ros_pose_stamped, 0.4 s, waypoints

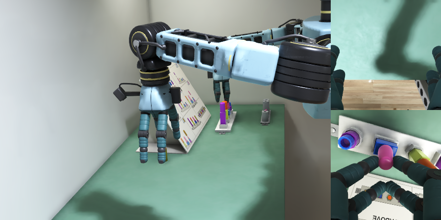R 423 -504 94, -1 2 -100, -28 96 2, 13, tips 19 -14 130, 19 15 130, -19 6 127, -19 -6 127. L 424 394 249, 0 0 -100, 0 -100 0, 112, tips 19 66 131, 19 -66 131, -19 -66 131, -19 66 131. Base. Camera 170 1223 582, 27 -92 -29, -96 -25 -8
right_pose: {position: {x: 0.4228, y: -0.5042, z: 0.0937}, orientation: {x: 0.139, y: -0.990, z: -0.008, w: 0.002}}
right_gripper: {position: 0.0128}
right_thumb: {thumb_x: 0.0188, thumb_y: -0.0144, thumb_z: 0.1299}
right_index: {index_x: 0.0186, index_y: 0.0146, index_z: 0.1302}
right_middle: {middle_x: -0.0186, middle_y: 0.0055, middle_z: 0.1274}
right_ring: {ring_x: -0.0186, ring_y: -0.0064, ring_z: 0.1271}
left_pose: {position: {x: 0.4242, y: 0.3940, z: 0.2489}, orientation: {x: 1.000, y: 0.000, z: -0.001, w: 0.001}}
left_gripper: {position: 0.1117}
left_thumb: {thumb_x: 0.0186, thumb_y: 0.0661, thumb_z: 0.1311}
left_index: {index_x: 0.0186, index_y: -0.0661, index_z: 0.1310}
left_middle: {middle_x: -0.0186, middle_y: -0.0661, middle_z: 0.1310}
left_ring: {ring_x: -0.0186, ring_y: 0.0661, ring_z: 0.1310}
base: {forward: 0.0000, left: 0.0000, turn_left: 0.000}

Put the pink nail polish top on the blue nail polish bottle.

right_pose: {position: {x: 0.4191, y: -0.5217, z: 0.0917}, orientation: {x: -0.364, y: -0.931, z: -0.012, w: -0.004}}
right_gripper: {position: 0.0003}
right_thumb: {thumb_x: 0.0188, thumb_y: -0.0053, thumb_z: 0.1269}
right_index: {index_x: 0.0186, index_y: -0.0023, index_z: 0.1223}
right_middle: {middle_x: -0.0186, middle_y: -0.0018, middle_z: 0.1237}
right_ring: {ring_x: -0.0186, ring_y: 0.0009, ring_z: 0.1237}
left_pose: {position: {x: 0.4240, y: 0.3934, z: 0.2493}, orientation: {x: 1.000, y: 0.000, z: 0.000, w: 0.000}}
